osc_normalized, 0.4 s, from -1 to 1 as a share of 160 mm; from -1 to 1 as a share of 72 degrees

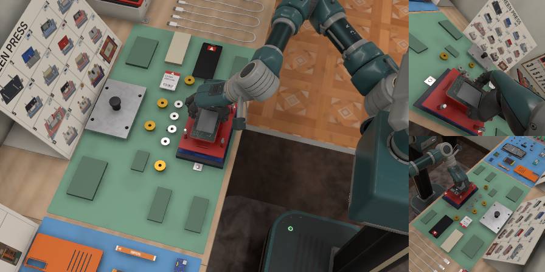R 476 -98 85, 1 -10 -99, 100 1 1, 61, tips 16 10 124, 24 86 126, 7 86 125, -10 42 56, -22 42 51. Base. Camera 351 498 1051, 11 -48 -87, -97 -26 2

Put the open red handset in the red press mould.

[-0.001, 0.011, -0.063, 0.000, 0.000, 0.000, 0.04, 0.000, 0.000, 0.000, 0.000, 0.000, 0.000, 0.000, 0.000, 0.000, 0.000, 0.000, 0.000, 0.000, 0.000, 0.000, 0.000, 0.000, 0.000]
